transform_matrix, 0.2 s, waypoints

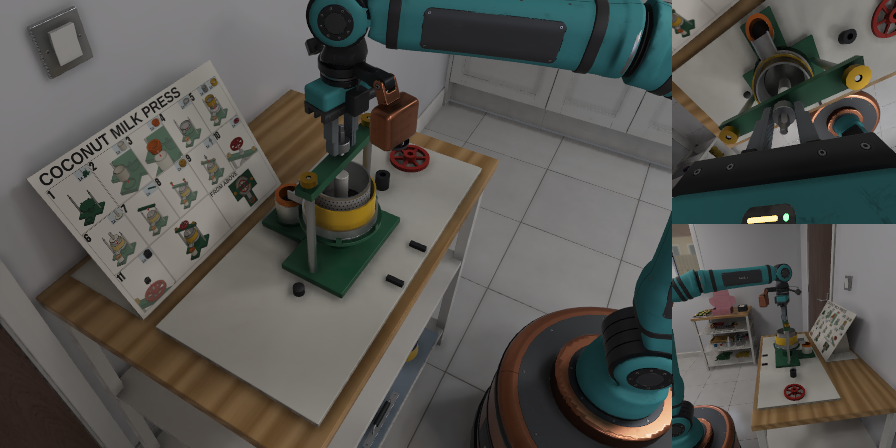R 624 294 261, 0 0 -100, -12 -99 0, 29. Camera 183 838 792, 44 -53 -72, -77 -64 0
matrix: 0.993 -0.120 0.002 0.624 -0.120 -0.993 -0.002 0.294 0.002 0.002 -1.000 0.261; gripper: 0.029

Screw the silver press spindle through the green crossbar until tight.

matrix: 0.370 -0.929 -0.002 0.624 -0.929 -0.370 -0.004 0.296 0.003 0.003 -1.000 0.260; gripper: 0.000
